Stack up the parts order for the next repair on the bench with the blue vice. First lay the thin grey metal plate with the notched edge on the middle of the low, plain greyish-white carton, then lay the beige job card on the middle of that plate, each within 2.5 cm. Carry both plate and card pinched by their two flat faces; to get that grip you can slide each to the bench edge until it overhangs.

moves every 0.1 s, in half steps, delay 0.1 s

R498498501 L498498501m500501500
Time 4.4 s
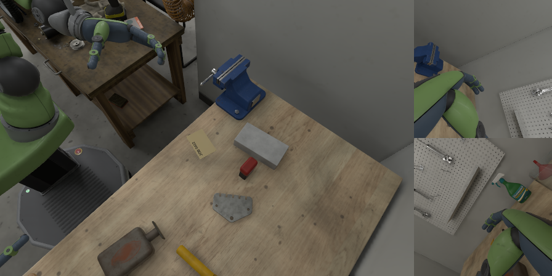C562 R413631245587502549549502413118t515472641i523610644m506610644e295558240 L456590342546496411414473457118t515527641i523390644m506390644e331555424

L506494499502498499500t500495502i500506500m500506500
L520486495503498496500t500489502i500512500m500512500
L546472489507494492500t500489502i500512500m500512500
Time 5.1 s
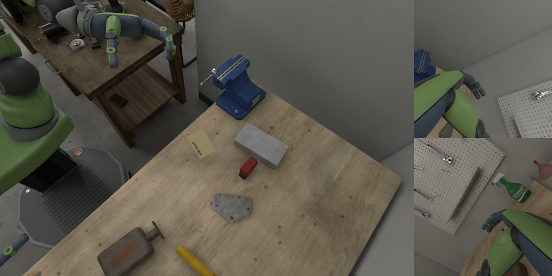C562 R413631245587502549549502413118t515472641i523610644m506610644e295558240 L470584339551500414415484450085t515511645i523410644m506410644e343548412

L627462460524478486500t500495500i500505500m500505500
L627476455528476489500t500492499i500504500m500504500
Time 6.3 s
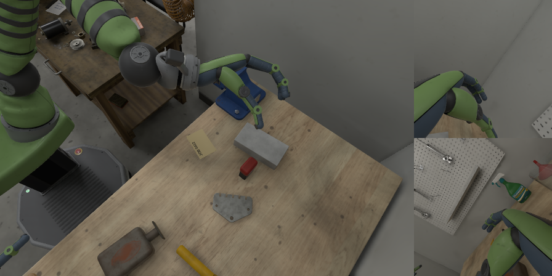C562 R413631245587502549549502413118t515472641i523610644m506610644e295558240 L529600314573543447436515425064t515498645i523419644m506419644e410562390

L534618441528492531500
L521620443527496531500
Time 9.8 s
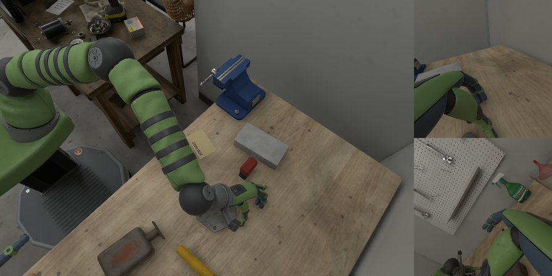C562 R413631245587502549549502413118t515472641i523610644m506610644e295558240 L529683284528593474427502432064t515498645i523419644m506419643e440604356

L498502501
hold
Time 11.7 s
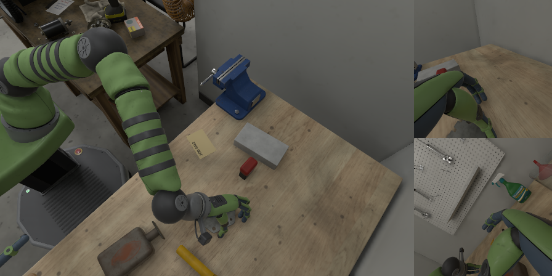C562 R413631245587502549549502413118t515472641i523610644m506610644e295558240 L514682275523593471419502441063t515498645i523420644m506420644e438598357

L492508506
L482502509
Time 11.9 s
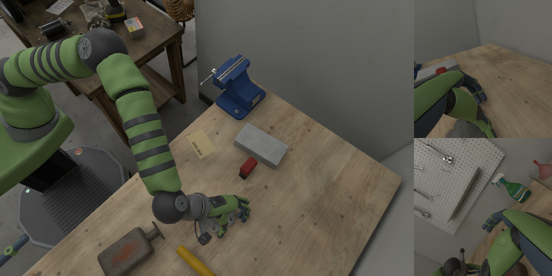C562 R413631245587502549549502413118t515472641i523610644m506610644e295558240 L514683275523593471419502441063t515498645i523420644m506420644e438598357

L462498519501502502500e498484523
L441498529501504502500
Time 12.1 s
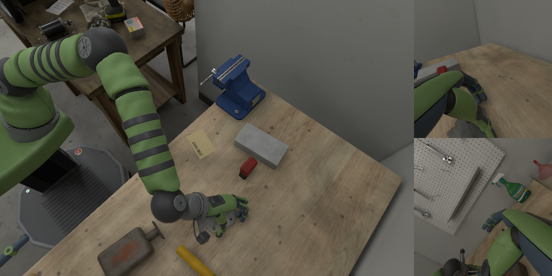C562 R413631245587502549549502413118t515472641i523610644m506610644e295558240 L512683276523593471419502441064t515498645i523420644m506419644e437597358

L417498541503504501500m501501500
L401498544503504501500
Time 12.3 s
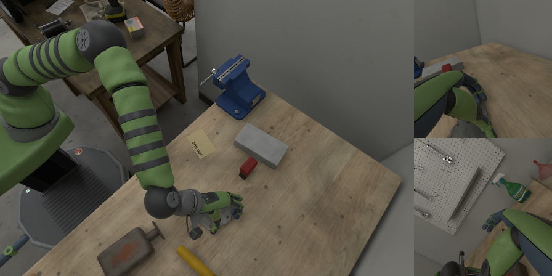C562 R413631245587502549549502413118t515472641i523610644m506610644e295558240 L504683280523593471418502443064t515498645i523420644m506419644e436593362

L394498548504504503500
L392498548504506503500
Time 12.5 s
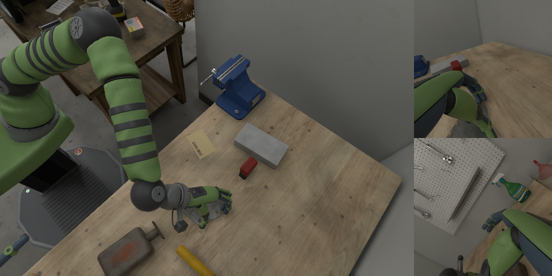C562 R413631245587502549549502413118t515472641i523610644m506610644e295558240 L497683283522593471418502443064t515498645i523420644m507420644e434588365

L392498548504506503500m499501500e471452541
L392498548504506503500t501500500e472456538
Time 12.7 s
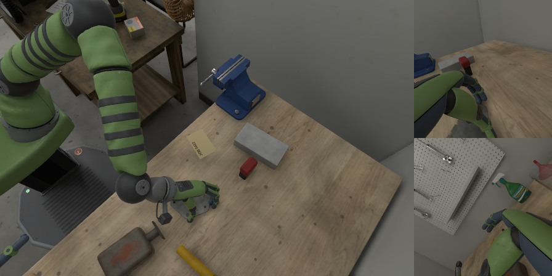C562 R413631245587502549549502413118t515472641i523610644m506610644e295558240 L486683288521594472416503446063t515498645i523420644m506420644e431583369

L392498548503504505500
L392498548503504505500
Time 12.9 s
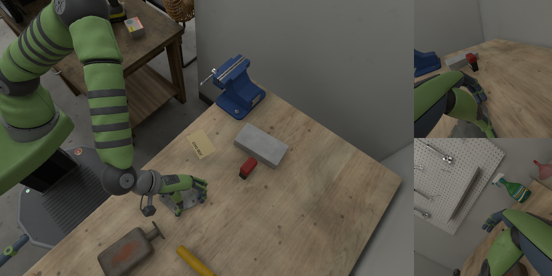C562 R413631245587502549549502413118t515472641i523610644m506610644e295558240 L477683292520594472415502447064t516498645i523420644m506420644e429580372

L392498548503504505500
L394500548504506503500t499500500m500502500
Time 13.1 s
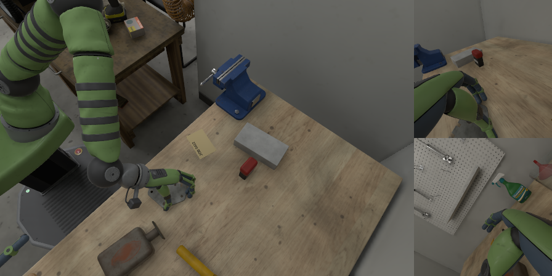C562 R413631245587502549549502413118t515472641i523610644m506610644e295558240 L467683296518594473415501448064t516498645i523420644m506420644e425576375

L398500546504506503500
L405500542e469470519
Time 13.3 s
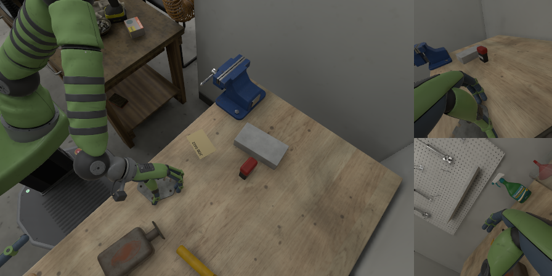C562 R413631245587502549549502413118t515472641i523610644m506610644e295558240 L461683299518595473414502449063t516499645i523420644m506420644e422572376

L424498535504504503500e477478516
L445500525
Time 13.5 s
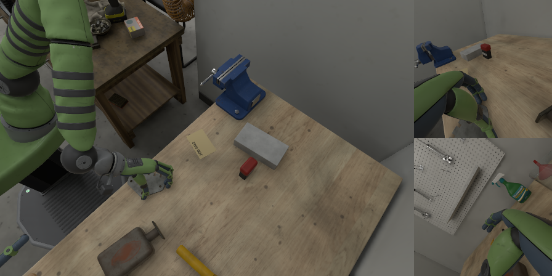C562 R413631245587502549549502413118t515472641i523610644m506610644e295558240 L452683303517595474413502450063t515499645i523420644m506421644e419570378

L469498515t499499500
hold
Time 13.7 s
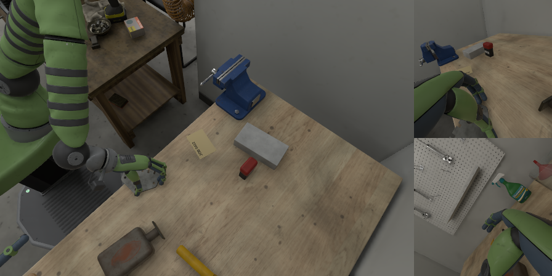C562 R413631245587502549549502413118t515472641i523610644m506610644e295558240 L450683304517595474413502450063t515499645i523420644m506421644e418569378

Lt499499500
Lm499500500
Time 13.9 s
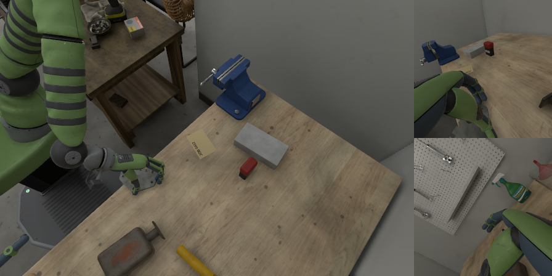C562 R413631245587502549549502413118t515472641i523610644m506610644e295558240 L450683304516595474413502451063t515498645i523420644m506421644e418568379

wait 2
L500492500498498501500
L499484498496494500500t500497501i500503500m500503500
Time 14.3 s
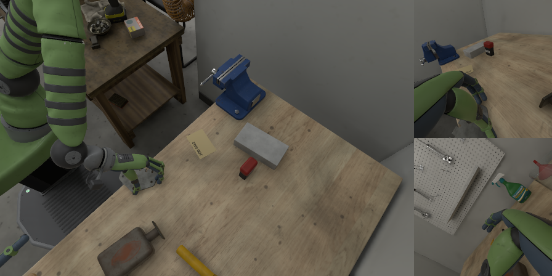C562 R413631245587502549549502413118t515472641i523610644m506610644e295558240 L450682304516595474413501450062t515498645i523420644m506421644e418568379

L497472499487482500500t500491501i500509500m501508500
L490466503479468499500t500488501i500512500m501512500
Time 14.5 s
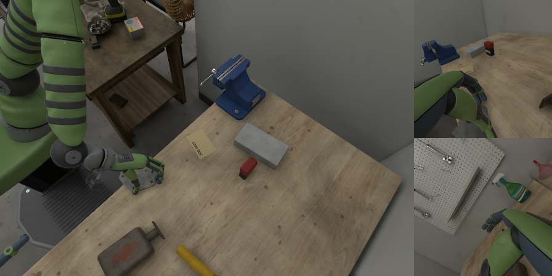C562 R413631245587502549549502413118t515472641i523610644m506610644e295558240 L450681304517595472415500448056t515495646i523424644m506424644e417567379

L484468508470454499500t500489501i500513500m500512500
L477474511465446502500t500497500i500503500m500503500
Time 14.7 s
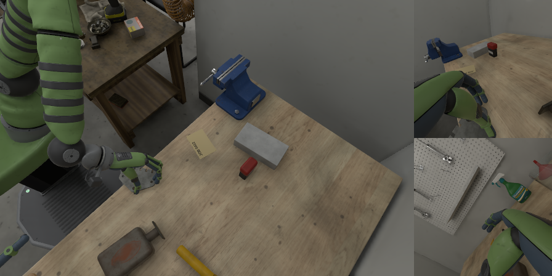C562 R413631245587502549549502413118t515472641i523610644m506610644e295558240 L449678304521592467422496438039t515487646i523433644m506433644e415565380

L470480512462442501500t501486501i499509497m500504498
L467484514461440502500t500499500i500503500m500502500
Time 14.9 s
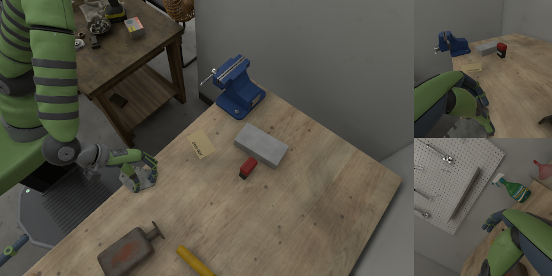C562 R413631245587502549549502413118t515472641i523610644m506610644e295558240 L447676305527588461434488426034t515484647i523435643m506434643e413564380

L464488513462438501500t500496500i500504501m500504501e492494502
L461490512461438502500t500500499i500499501m500499501e496496500
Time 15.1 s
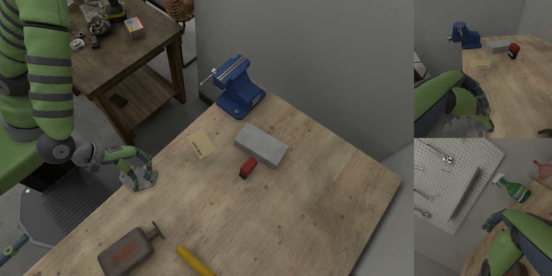C562 R413631245587502549549502413118t515472641i523610644m506610644e295558240 L445675305532585458444481419028t515480647i523438643m506436643e412563381

L460494513461438502500t501484500i499508497m500503498
L461496512461440502500t500499500i500500499m500502500
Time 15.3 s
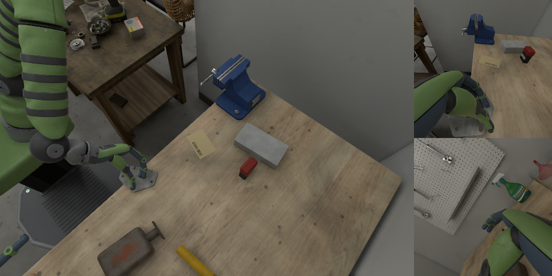C562 R413631245587502549549502413118t515472641i523610644m506610644e295558240 L442673306542578454464468412023t515477647i522440643m506436643e411563381

L461498510462440501500i501499501
L461498510462440501500
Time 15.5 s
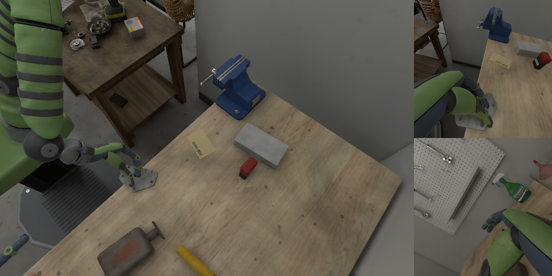C562 R413631245587502549549502413118t515472641i523610644m506610644e295558240 L439673307550573454479458412022t515476647i523440643m506438644e411562380

L460500509462438501500
L461502510461438502500
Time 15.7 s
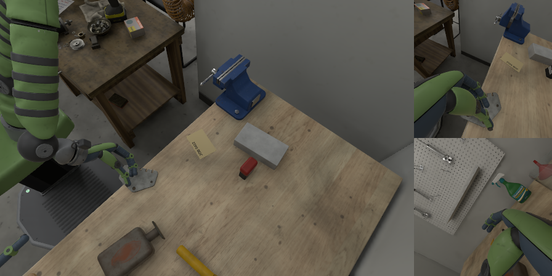C562 R413631245587502549549502413118t515472641i523610644m506610644e295558240 L436673308558568456495448414025t515479647i523439644m506438644e410561379

L461504508460440500500t500501500
L461506508460440500500e503504492
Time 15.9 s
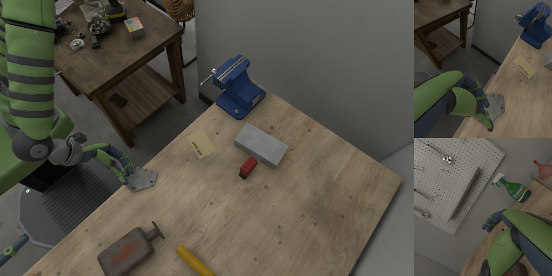C562 R413631245587502549549502413118t515472641i523610644m506610644e295558240 L434673309564564458507441420025t515479647i523439644m506438644e410561378

L463508507461440502500e506506490
L462510505461440502500e508506489
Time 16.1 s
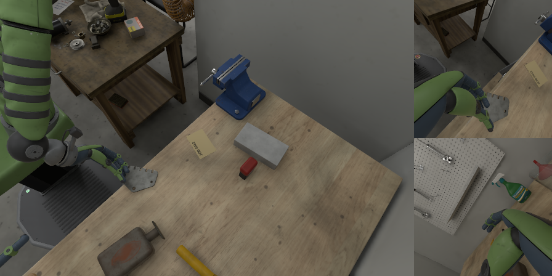C562 R413631245587502549549502413118t515472641i523610644m506610644e295558240 L431673310573558464523430432026t515479647i523439644m506438644e410562378

L465512506461438502500
L466516503461440502500
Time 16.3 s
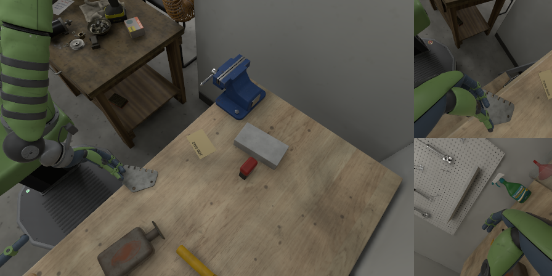C562 R413631245587502549549502413118t515472641i523610644m506610644e295558240 L429674310577556469532425442026t515480647i523439644m506438644e411562376

L469518504461438502500
L472522502461440502500
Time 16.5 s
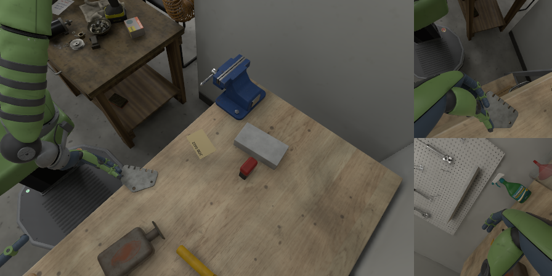C562 R413631245587502549549502413118t515472641i523610644m506610644e295558240 L427675311582553478541419458026t515480647i523439644m506438644e411562375

L475528503462442501500
L479536503467450501500
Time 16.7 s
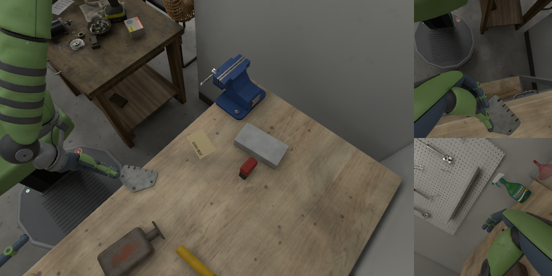C562 R413631245587502549549502413118t515472641i523610644m506610644e295558240 L424677312585551487547415476026t515480647i523439644m506438644e412563373

L484540503476462501500e532528475
L488536503485478501500
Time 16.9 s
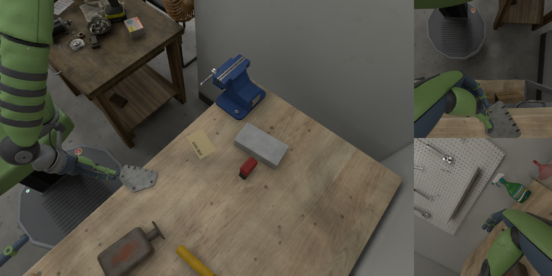C562 R413631245587502549549502413118t515472641i523610644m506610644e295558240 L423681313587550496550413494026t515480647i523439644m506438644e414565371

L494524501494490501500
L496512502
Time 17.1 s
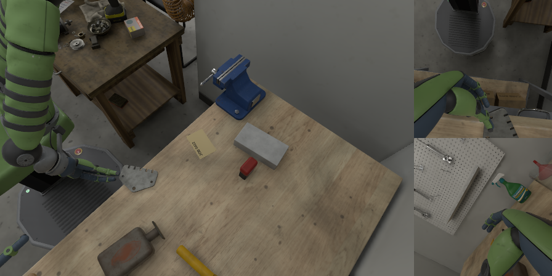C562 R413631245587502549549502413118t515472641i523610644m506610644e295558240 L422684313587550498550413498026t515480647i523439644m506438644e417567369

L498502501
hold
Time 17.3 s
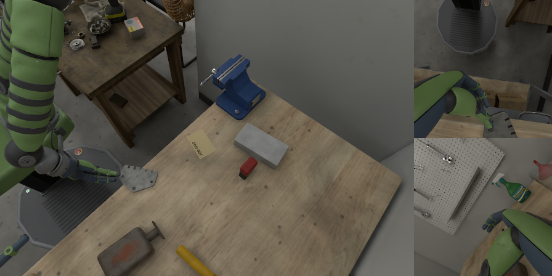C562 R413631245587502549549502413118t515472641i523610644m506610644e295558240 L422685313586550498550414498026t515480647i523439644m506438644e417568369

hold
L504500500498500496500t500498500i500503500m500503500
L513502500499500494500t500497500i499503499m500502499
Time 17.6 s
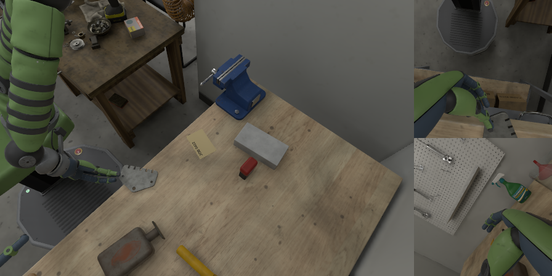C562 R413631245587502549549502413118t515472641i523610644m506610644e295558240 L422685313587549498549413499024t515479647i523440644m506440644e417568369

L524504499499500489500t501489500i499508497m500504498
L531504500499500485500t500496500i500503500m500504500
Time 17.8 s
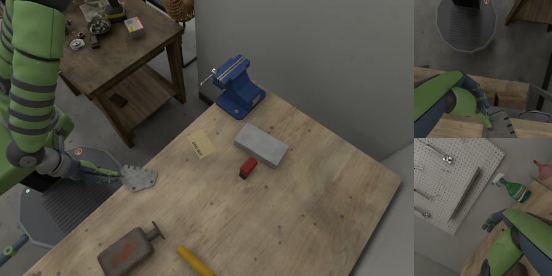C562 R413631245587502549549502413118t515472641i523610644m506610644e295558240 L424685313588548498548412499018t515476647i523443643m506441643e418568368

L529502499499500485500t500496500i500503501
L522502500500500487500t500497499i500502501m500503501
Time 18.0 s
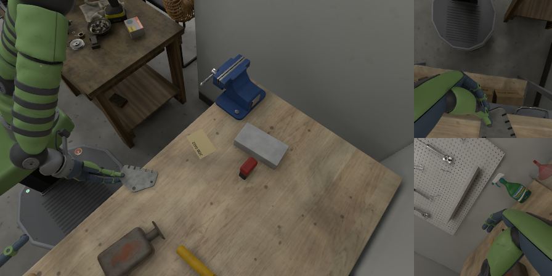C562 R413631245587502549549502413118t515472641i523610644m506610644e295558240 L428685313591543498542409499013t515472647i523445644m506444644e419569367

L512500501i500505500m500505500
Lt500496499i501500500m500505500
